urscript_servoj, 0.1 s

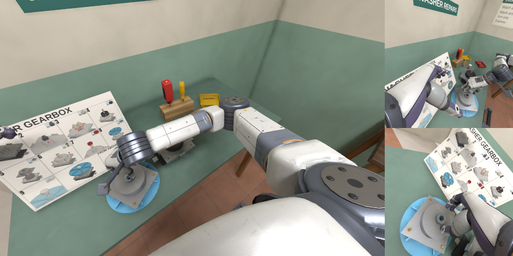R joints 69 21 -85 119 40 -76 58, 431 69 108, 0 0 -100, 77 64 0, 46, tips 15 16 124, 24 78 125, 6 77 125, -10 40 66, -22 39 59. L joints 48 71 -28 99 127 -73 7, 478 279 328, -32 -66 -68, -87 49 -7, 96, tips 15 12 123, 21 -106 124, 4 -106 125, -13 -107 122, -28 -104 102. Torso joints 690. Base. Head -28 48. Camera 119 -37 599, 59 -31 -74, -47 -88 0
servoj([1.1976, 0.3642, -1.4910, 2.0689, 0.6962, -1.3307, 1.0139]) # right
rq_move(132) # right
set_thumb([0.015, 0.016, 0.124]) # right
set_index([0.024, 0.078, 0.125]) # right
set_middle([0.006, 0.077, 0.125]) # right
set_ring([-0.010, 0.040, 0.066]) # right
set_little([-0.022, 0.039, 0.059]) # right
servoj([0.8319, 1.2466, -0.4917, 1.7270, 2.2153, -1.2818, 0.1182]) # left
rq_move(0) # left
set_thumb([0.015, 0.012, 0.123]) # left
set_index([0.021, -0.106, 0.124]) # left
set_middle([0.004, -0.106, 0.125]) # left
set_ring([-0.013, -0.107, 0.122]) # left
set_little([-0.028, -0.104, 0.102]) # left
set_torso([0.690])
set_base([0.000, 0.000, 0.0000])
set_head([-0.4893, 0.8397])

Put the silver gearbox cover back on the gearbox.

servoj([1.1883, 0.3664, -1.4965, 2.0644, 0.6848, -1.3217, 1.0136]) # right
rq_move(133) # right
set_little([-0.021, 0.039, 0.059]) # right
set_base([0.000, 0.000, 0.0001])
set_head([-0.4875, 0.8396])
